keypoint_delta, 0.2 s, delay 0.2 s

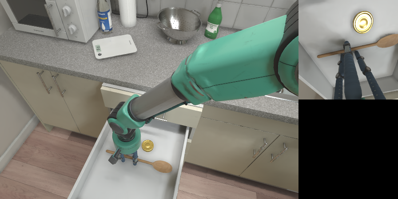R -75 823 360, 0 100 0, 97 0 25, 44. Camera 837, 1 77 64, 100 -1 0

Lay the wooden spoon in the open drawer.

R499459500501500500501500500
